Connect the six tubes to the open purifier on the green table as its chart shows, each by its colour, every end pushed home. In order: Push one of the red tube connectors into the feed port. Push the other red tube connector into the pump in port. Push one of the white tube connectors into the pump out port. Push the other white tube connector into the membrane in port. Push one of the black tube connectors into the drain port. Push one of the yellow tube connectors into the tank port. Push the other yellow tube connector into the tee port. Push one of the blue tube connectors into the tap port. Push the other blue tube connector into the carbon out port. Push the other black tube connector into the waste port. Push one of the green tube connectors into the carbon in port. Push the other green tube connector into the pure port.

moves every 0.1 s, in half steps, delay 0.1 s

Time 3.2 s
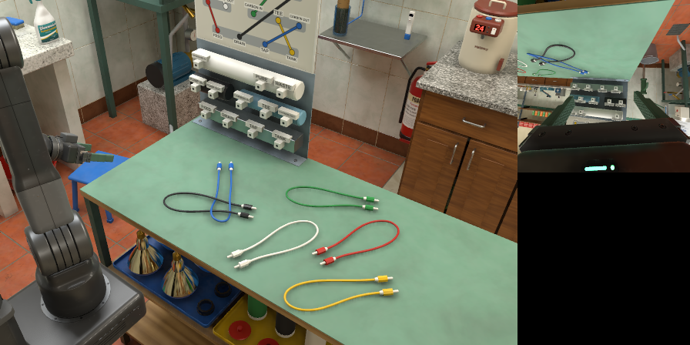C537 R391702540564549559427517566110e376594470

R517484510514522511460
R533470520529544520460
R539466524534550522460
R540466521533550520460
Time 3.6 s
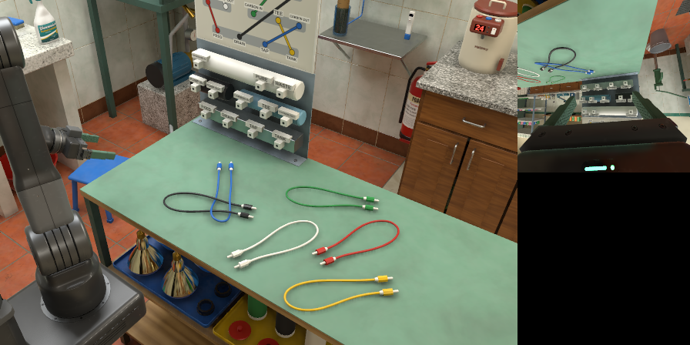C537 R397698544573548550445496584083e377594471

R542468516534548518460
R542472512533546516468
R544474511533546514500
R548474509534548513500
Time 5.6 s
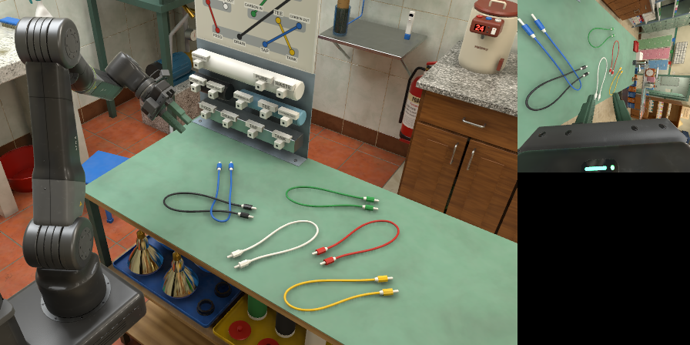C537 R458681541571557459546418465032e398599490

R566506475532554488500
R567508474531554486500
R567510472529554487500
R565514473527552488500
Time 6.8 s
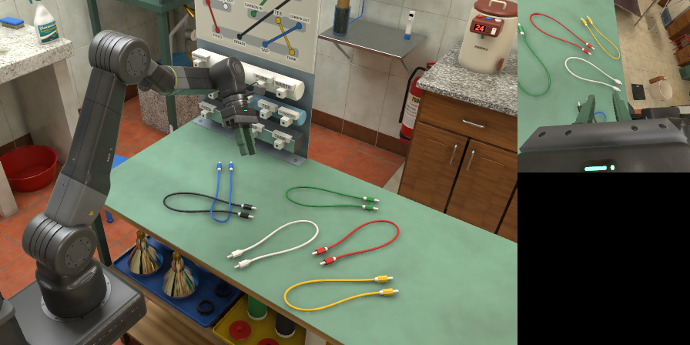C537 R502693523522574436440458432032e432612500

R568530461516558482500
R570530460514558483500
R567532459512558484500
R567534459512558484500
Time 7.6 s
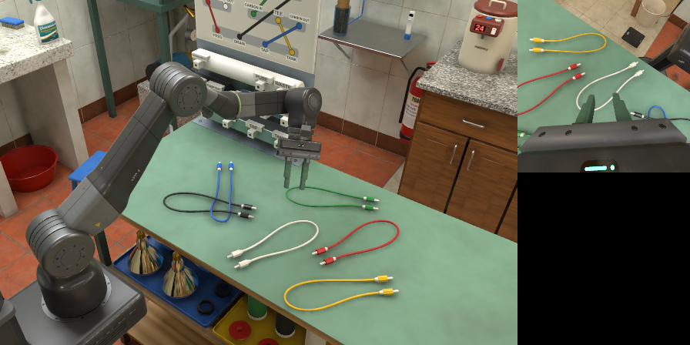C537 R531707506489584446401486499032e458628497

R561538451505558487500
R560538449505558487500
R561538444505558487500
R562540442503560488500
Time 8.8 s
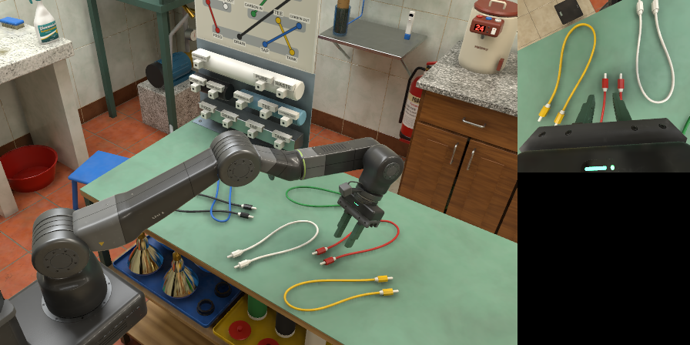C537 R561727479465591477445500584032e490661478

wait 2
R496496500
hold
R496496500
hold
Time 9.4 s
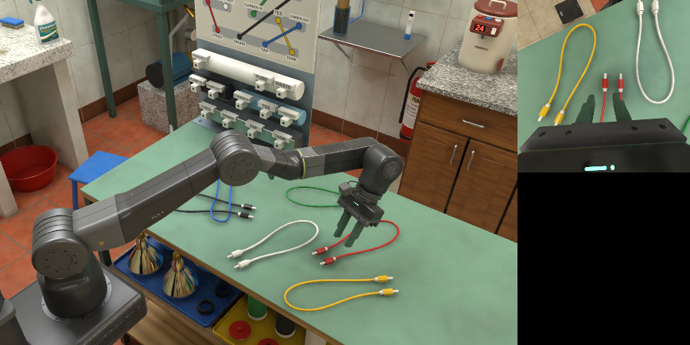C537 R560727479465591477445500583032e490661478

hold
R488516497501500497500
R479536492502502495500
R476538491504502494500
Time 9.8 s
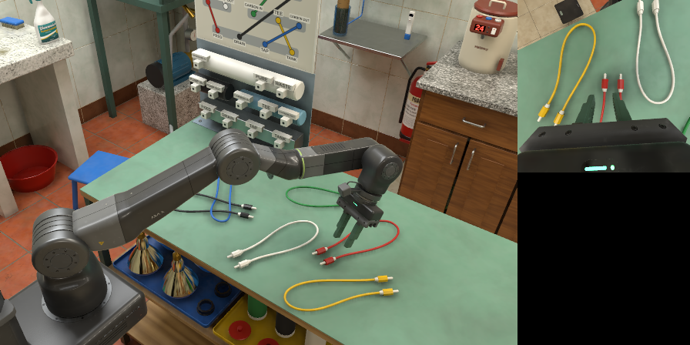C537 R560728479466591477445500583032e489659478

R479534492504502494500
R484528494
R489522494
R491520495
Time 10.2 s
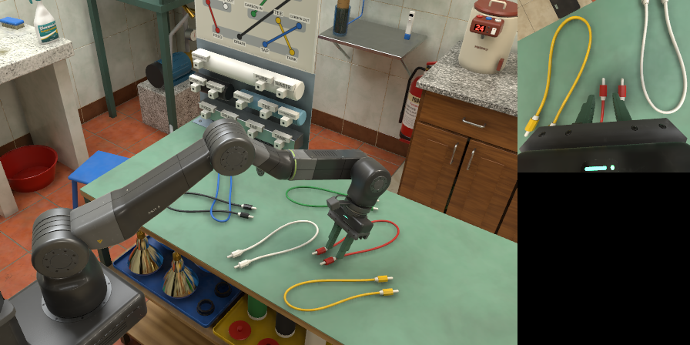C537 R555737477468593480446500584032e487652477

R489518496
R492512497
hold
hold
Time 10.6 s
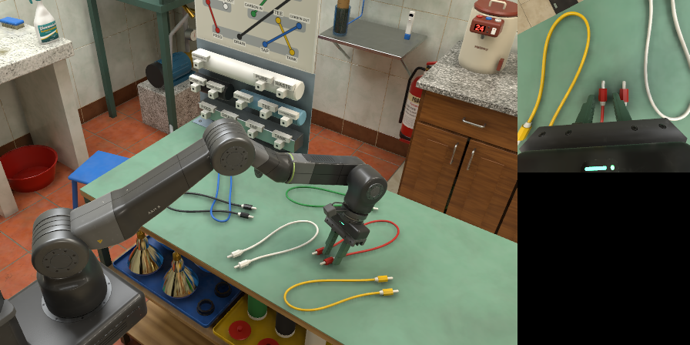C537 R554741476468593480446500584032e487652476

R500496500500500500468
hold
R497498499
hold
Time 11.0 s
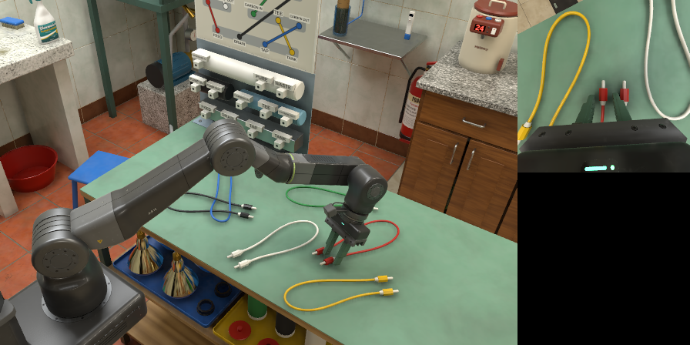C537 R554741476468593480446500584029e487652476

hold
hold
hold
hold
R507470506
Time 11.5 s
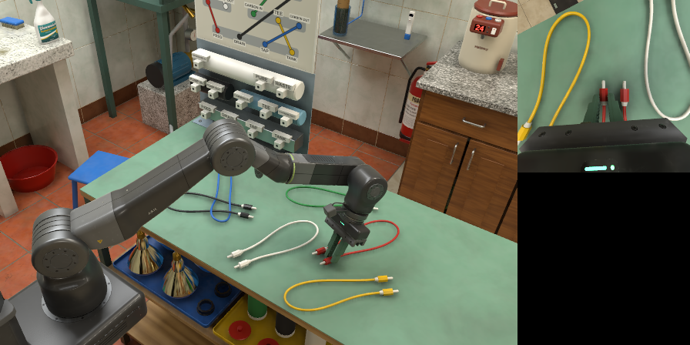C537 R554741476468593480446500584015e487652476

R516440512499496498500
R518418516499488498500
R512408517500478500500
R505394515499462503500
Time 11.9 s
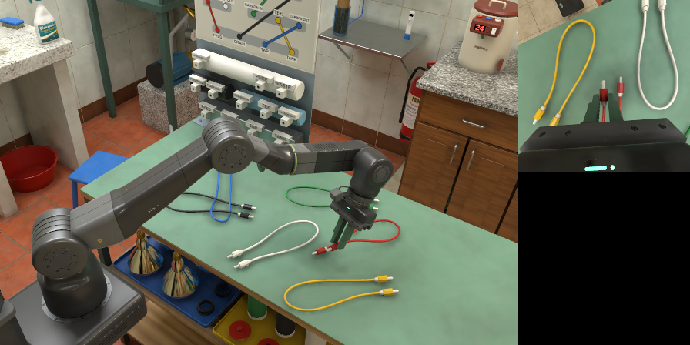C537 R558727479470593478441500580015e486651477

R499386513497448503500
R497384512496442502500
R495386513498442501500
R494386511498442501500
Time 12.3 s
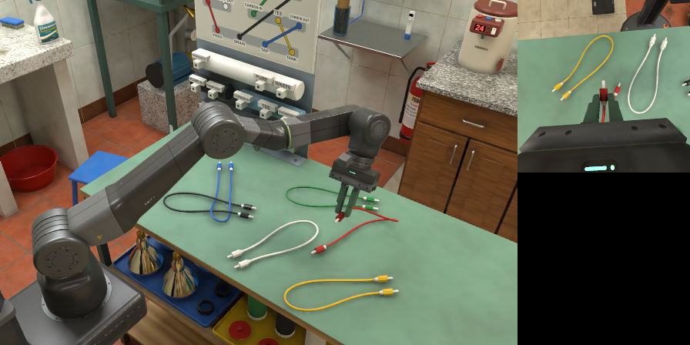C537 R558703482480592466414500551015e481644481

R497386512496440502500
R498386514496442502500
R498386514496442500500
R497386512496442500500
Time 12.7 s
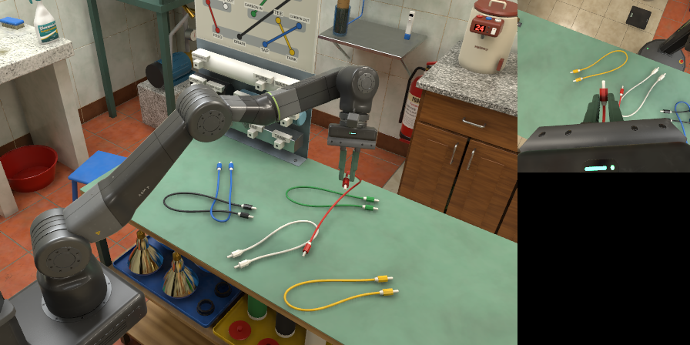C537 R558675486499591458400500503015e471632483

R497386517497442499500
R494388520497442499500
R488392523497440499500
R479400531497440499500
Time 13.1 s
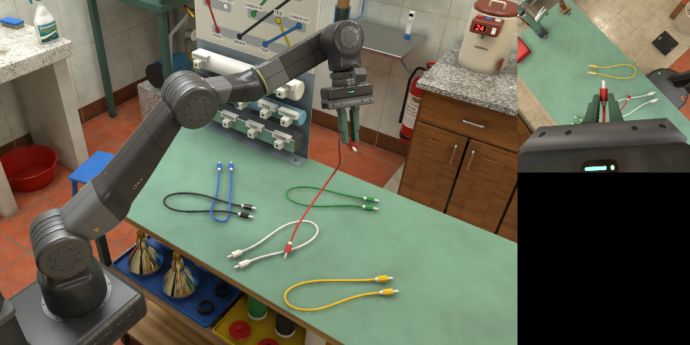C537 R558653489516590460407500464015e466627484

R467410539497442499500
R447424552497442499500
R430438564499442498500
R415456573501448497500
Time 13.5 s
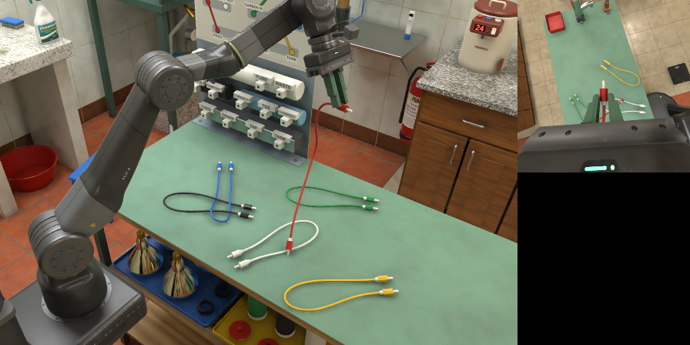C537 R547633502535589471436500423015e448611482

R405478577499454498500
R400492580500458500500
R398496581501460502500
R400498580501462502500
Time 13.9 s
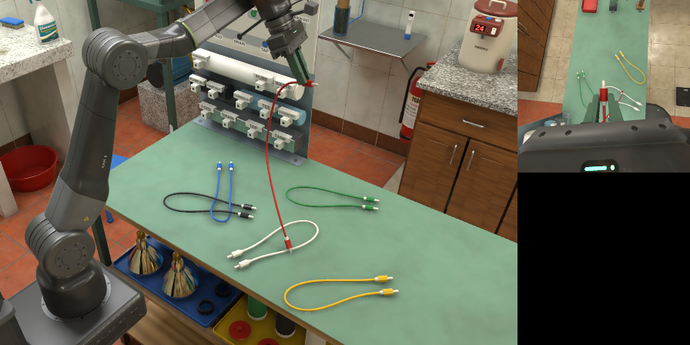C537 R526630519543588483465500406015e427600478

R400500580502462499500
R397498579502462499500
R396498577501462502500
R400498580501462502500
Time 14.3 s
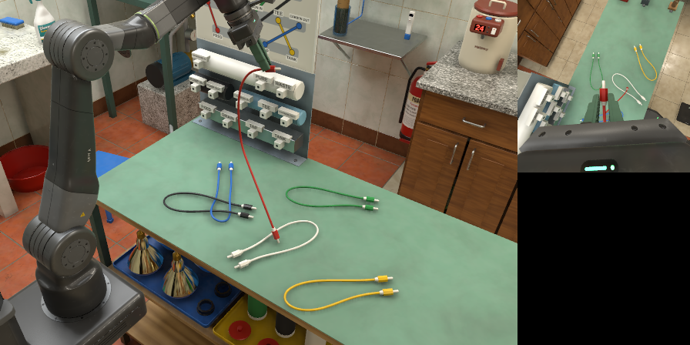C537 R506630535547588495490500401015e416596475

R400500580500462500500
R397500579500460500500
R397504579501460502500
R402514579501462502500
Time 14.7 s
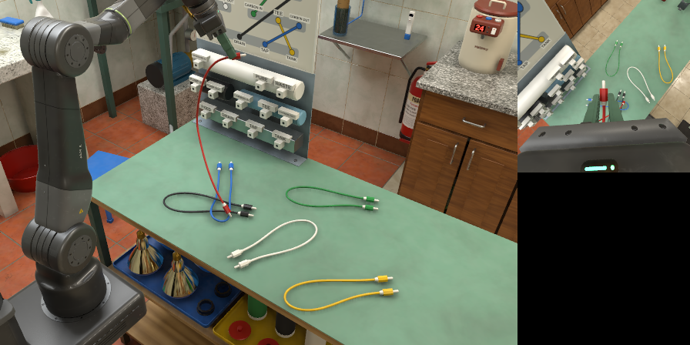C537 R481631555546588510523499403015e406594473

R404528578501464502500
R409546576501464502500
R418562572501466502500
R430580564501468502500
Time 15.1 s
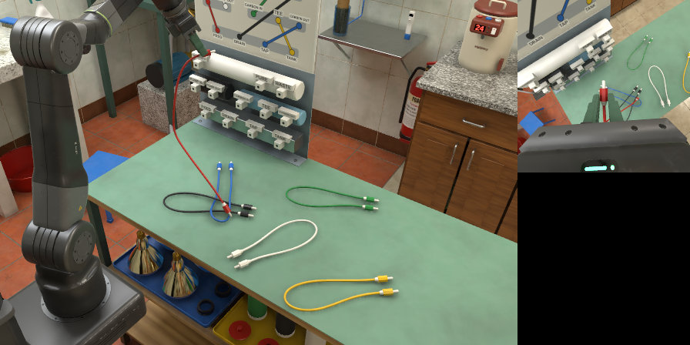C537 R461641573541588522549499413015e401594475

R440594557499472503500
R452604550499478503500
R461612544500482504500
R464614538500482504500
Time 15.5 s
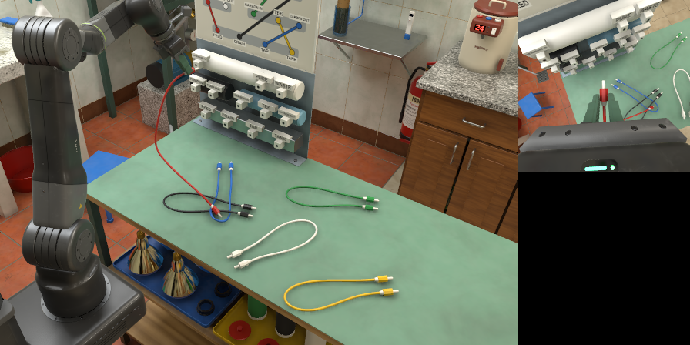C537 R450664584535589528564499423015e400596482

R468614536499482503500
R470614535499482503500
R468614536499484503500
R468614536499484503500
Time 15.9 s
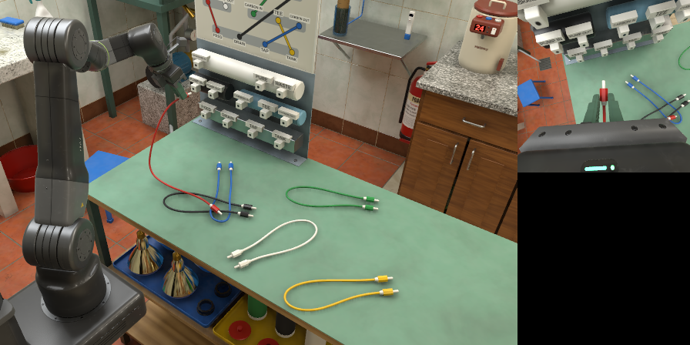C537 R444686592530590531572500431015e400599490

R471614539498484501500
R483606545498484501500
R495596553499486503500
R512576556501492502500
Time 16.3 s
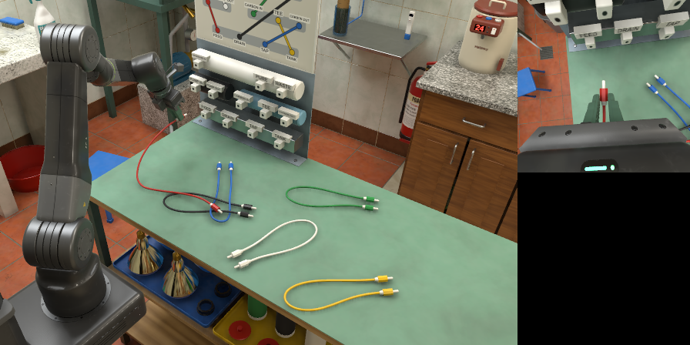C537 R439713604525591533581499441015e401611510

R525558557500496500500
R529540550
R530526542
R519512522503498501500
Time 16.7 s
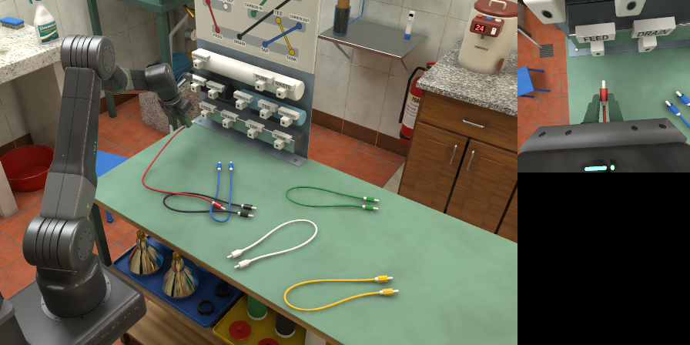C537 R445724616524591533582499442015e405622522

hold
hold
hold
hold
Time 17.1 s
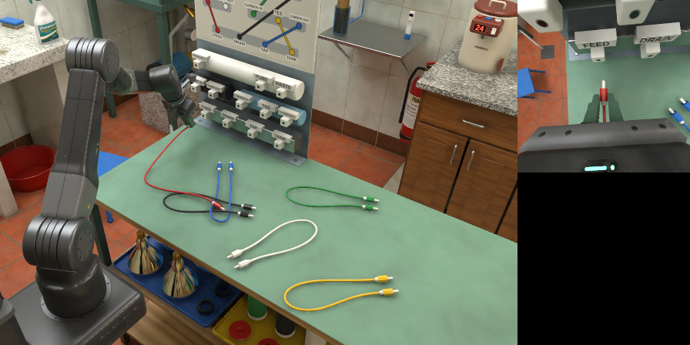C537 R445725616523591534582500443015e405623522

hold
R501498497
R503498497
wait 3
R497496503495502502500
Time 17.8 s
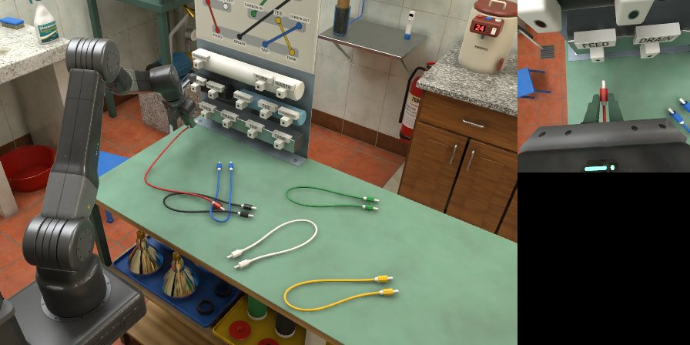C537 R445725616523591534582500443015e405623522

R495494509490502507500
R497496508
R503498507
R510498513500500500500
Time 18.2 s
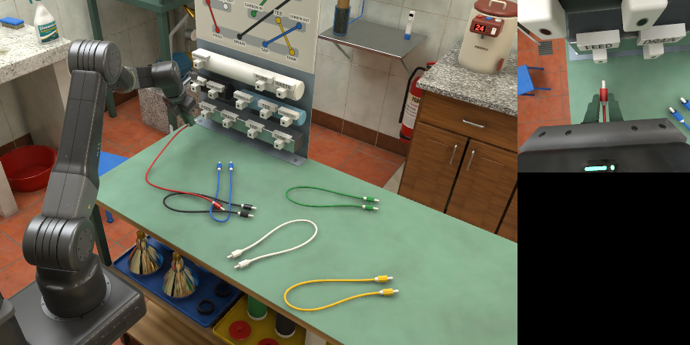C537 R445724618521593529582500443015e406625525

R515498519
R518498520
R516496517
R513498514
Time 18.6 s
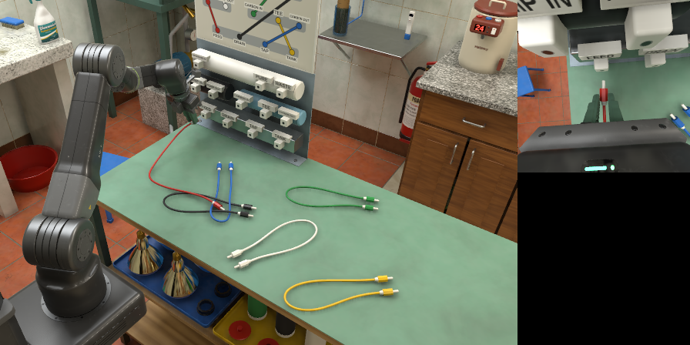C537 R448724623521593529582500443015e408629528

R509498511
R509498509
R509498509
R509496509
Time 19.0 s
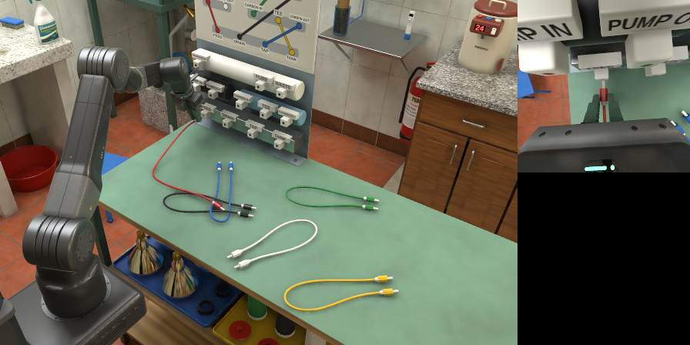C537 R450724625521593529582500442015e408631529

R511496510
R512498512
R514500516
R516500517504500498500
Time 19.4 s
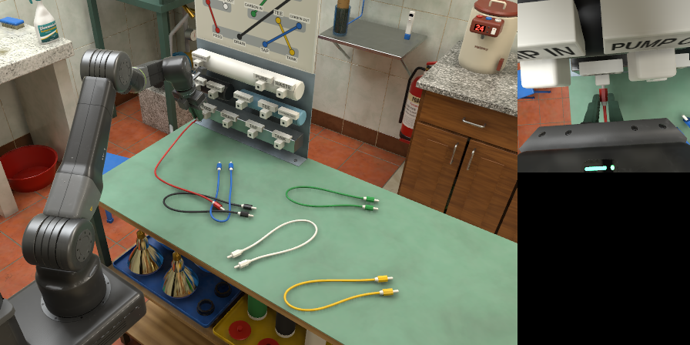C537 R451724628520594528582500443015e409634531

R518500520
hold
hold
hold
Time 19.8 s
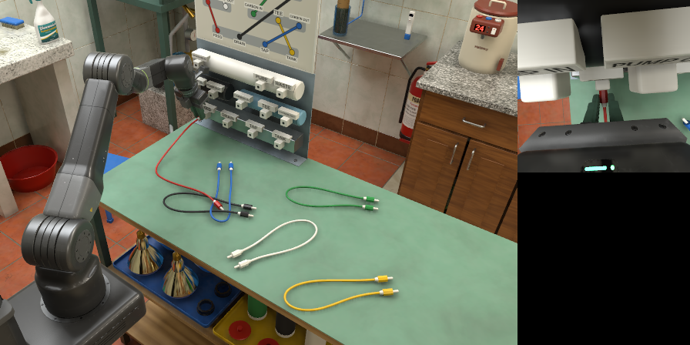C537 R453724629520594528582500443015e410636533

hold
hold
R506498504
R501498497504500498518
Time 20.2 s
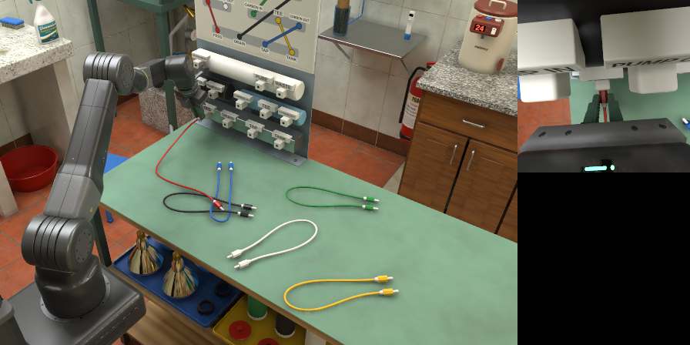C537 R453724629520594528582500443014e410636533

R500496496
hold
hold
hold
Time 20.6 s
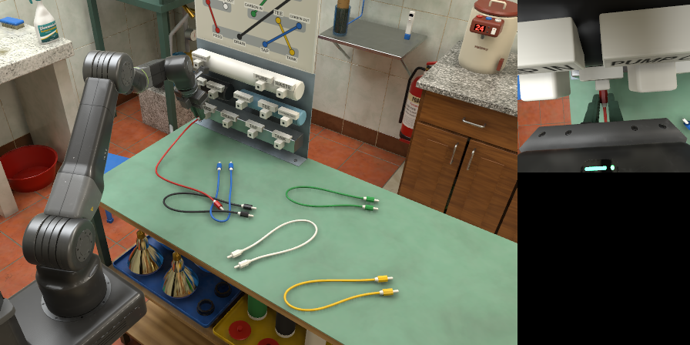C537 R453724629520594529582500443022e410635532

hold
R498494495
R491474484
R486452469500504500500
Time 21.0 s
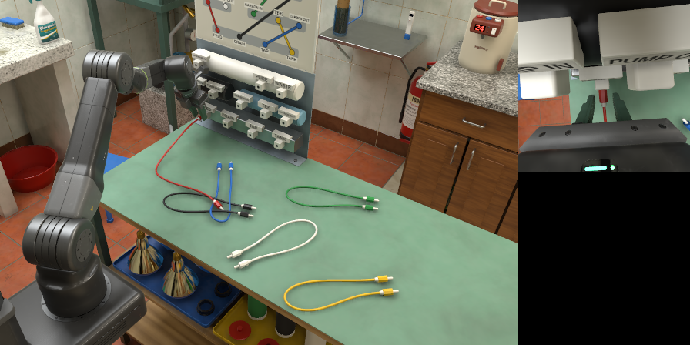C537 R452723629520593529582500443032e409633530

R491450447502518499500
R501462429502532499500
R513482417501544497500
R524500412503552497500
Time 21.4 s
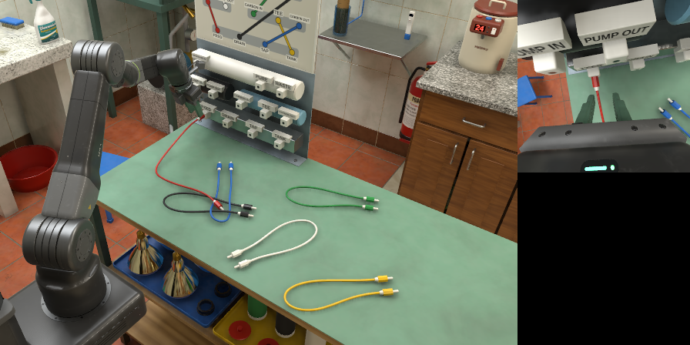C537 R451715618525593527574500432032e407623523

R528510411503554497500
R530512410502556495500
R527512409500556496500
R527512409500556496500
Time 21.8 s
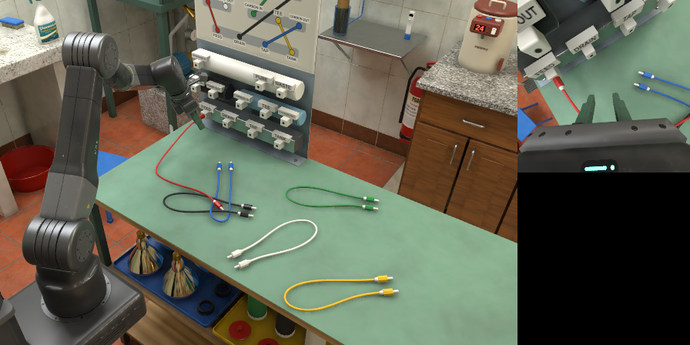C537 R457716599536592516541500409032e407616515

R527514409500556496500
R525512410500556496500
R524512408500556496500
R524514408500556496500
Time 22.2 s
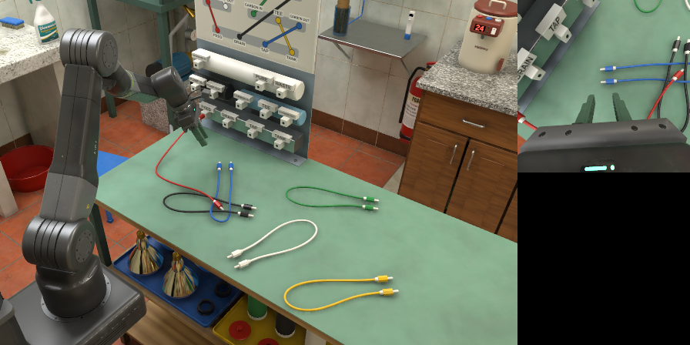C537 R462719580543590500499500400032e408613511

R523514409498556496500
R520512408498556496500
R520512408498556496500
R521512410497554497500
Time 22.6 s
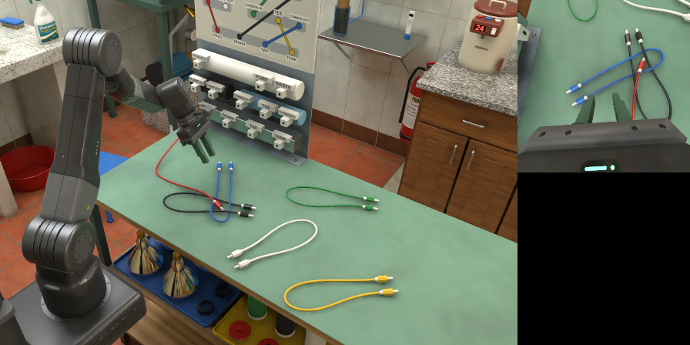C537 R468723557541589479453501412032e413611507

R520514412497554497500
R517512420497550497500
R513508435497538497500
R509504457497526497500
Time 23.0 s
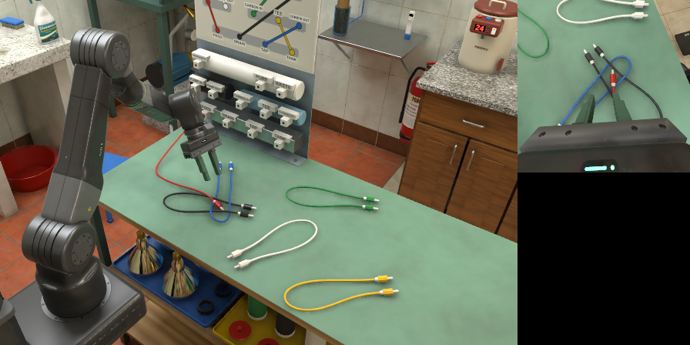C537 R472726539531588463423500436032e418611506

R503502477497514499500
R499500492500504500500
R499500498
hold
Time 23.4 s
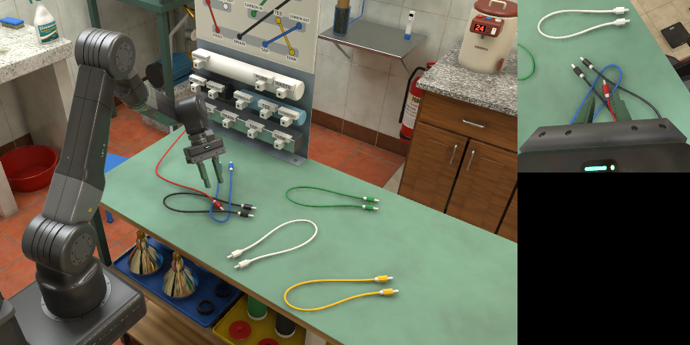C537 R473726535528587459417500444032e419611505

hold
R499498498
R499508494503496503488
R502528486507490506500
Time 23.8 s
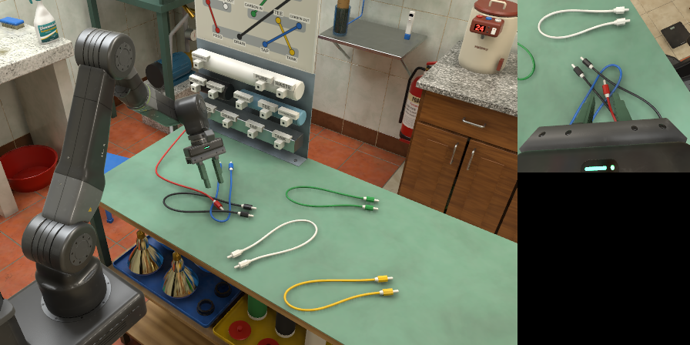C537 R473727535528587460418500443032e419611505

R504542480510488507500
R504542480510488508500
R505536482507490506500
R505528487505496502500
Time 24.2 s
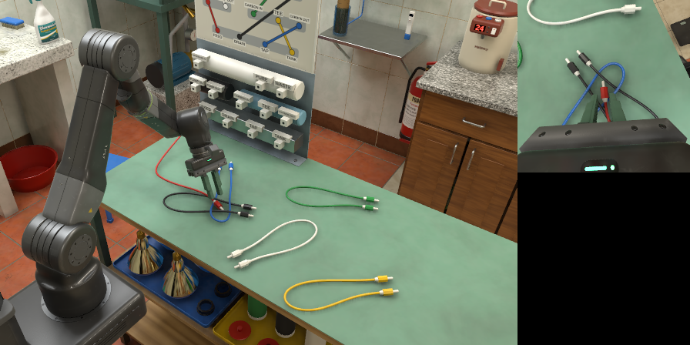C537 R474736531526591468423500436020e422612505

R504524489503498501500
R503522492
R502516495
hold
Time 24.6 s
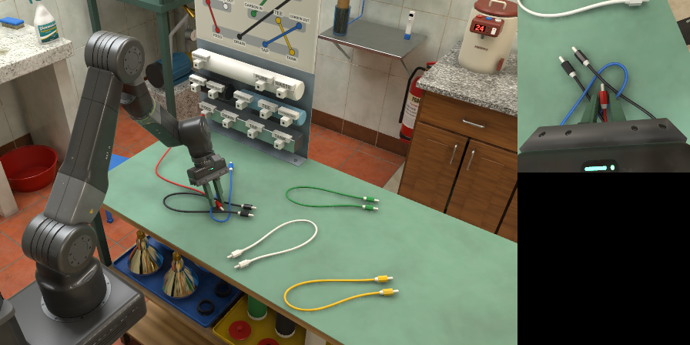C537 R475741529526592470424500435020e424613506

hold
R501504497500500500480
hold
hold
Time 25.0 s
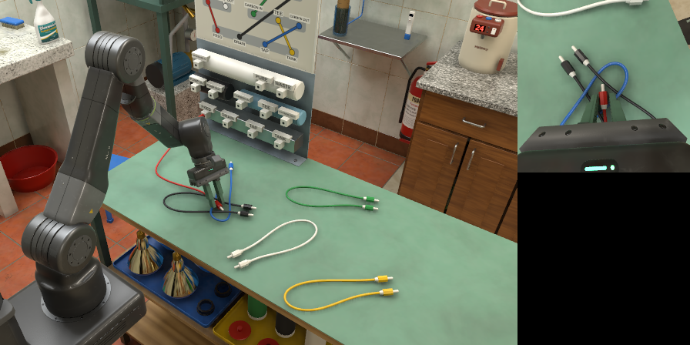C537 R475741529526592470424500435020e424614507

hold
hold
R501502497
hold
